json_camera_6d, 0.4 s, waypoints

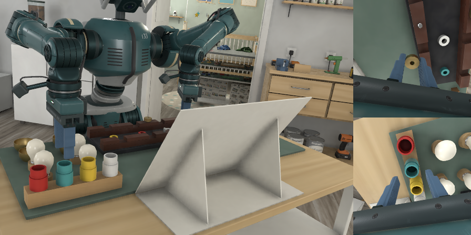R -249 67 751, -10 95 30, -56 -30 77, 54. L 26 2 1123, -10 95 31, -15 -32 93, 27. Base. Camera 444, 10 -95 -30
{"right": {"position": [-0.249, 0.067, 0.751], "rotation": [-0.821, 0.094, -0.564, -0.563, -0.299, 0.770], "gripper": 0.054}, "left": {"position": [0.026, 0.002, 1.123], "rotation": [-0.984, -0.048, -0.171, -0.146, -0.323, 0.935], "gripper": 0.027}, "base": [0.000, 0.000, 0.000]}

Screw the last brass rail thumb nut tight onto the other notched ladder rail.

{"right": {"position": [-0.249, 0.066, 0.751], "rotation": [-0.821, 0.094, -0.563, -0.563, -0.300, 0.770], "gripper": 0.054}, "left": {"position": [-0.037, 0.012, 1.119], "rotation": [-0.861, 0.069, -0.505, -0.498, -0.317, 0.807], "gripper": 0.000}, "base": [0.000, 0.000, 0.000]}
